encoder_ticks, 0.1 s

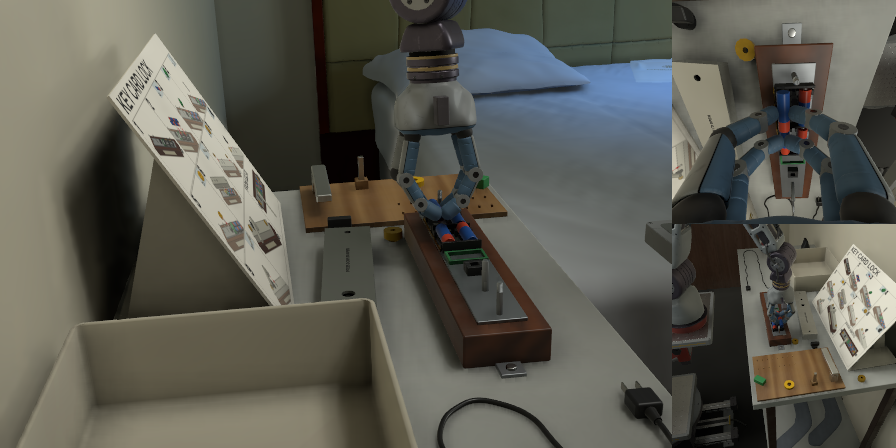R joints 20 16 131 12 36 150, 672 -103 871, -1 13 -99, -100 1 1, 9, tips 19 -12 146, 18 13 146, -18 6 144, -18 -7 144. Torso joints 341. Camera 855 799 1205, -6 -93 -36, -99 9 -5
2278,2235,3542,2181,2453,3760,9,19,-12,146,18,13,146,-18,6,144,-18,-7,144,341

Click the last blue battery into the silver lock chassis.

2277,2243,3544,2184,2444,3756,0,19,-7,143,18,4,143,-18,4,143,-18,-5,142,341
